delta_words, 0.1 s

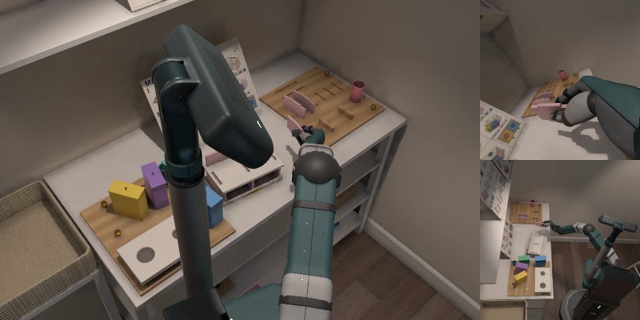R 194 1030 1102, -47 40 79, 87 5 50, 3, tips 15 38 125, 22 56 126, 4 57 125. Base. Camera 1980, 0 73 69, 100 0 0

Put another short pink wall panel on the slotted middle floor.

R right 0 tipaway 0 close 3t502517494i498489495m500495497 B490500499
